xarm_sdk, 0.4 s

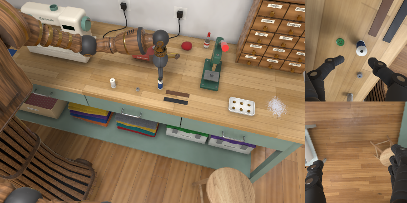R 699 -236 214, 0 0 -100, 0 100 0, 126, tips 0 -75 145, 23 74 147, 0 74 147, -23 74 147. L 560 528 101, 0 0 -100, 30 -95 0, 46, tips 0 33 145, 23 -103 129, 0 -31 147, -23 -103 129. Camera 746 -253 984, -16 55 -82, 96 27 -1
right.set_servo_cartesian([698.5, -236.4, 214.4, -180.0, 0.0, 180.0])
right.set_gripper_position(850)
right.move_thumb(0.0, -75.3, 145.1)
right.move_index(23.0, 73.6, 146.7)
right.move_middle(0.0, 73.6, 146.7)
right.move_ring(-23.0, 73.6, 146.7)
left.set_servo_cartesian([560.4, 528.1, 100.5, -179.7, -0.1, 17.6])
left.set_gripper_position(308)
left.move_thumb(0.0, 32.7, 144.8)
left.move_index(23.0, -102.5, 129.0)
left.move_middle(0.0, -30.8, 146.7)
left.move_ring(-23.0, -102.6, 129.0)

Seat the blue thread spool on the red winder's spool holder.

right.set_servo_cartesian([698.8, -236.6, 214.2, -180.0, 0.0, 180.0])
left.set_servo_cartesian([565.7, 517.6, 76.2, -179.7, -0.1, 18.1])
left.move_thumb(0.0, 32.8, 144.7)
left.move_index(23.0, -102.2, 129.4)
left.move_middle(0.0, -30.9, 146.6)
left.move_ring(-23.0, -102.3, 129.4)
